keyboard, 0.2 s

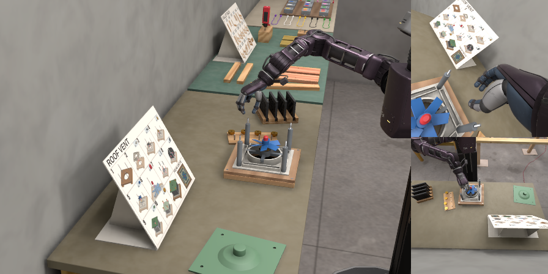R 170 739 1796, -9 99 -8, -96 -11 -25, 27, tips 13 19 105, 20 59 106, 5 59 105, -8 34 56, -18 33 50. Base. Camera 951, 1 43 90, 100 -2 0

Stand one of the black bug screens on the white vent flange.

> d16 r1 w46 i1 e1 x1
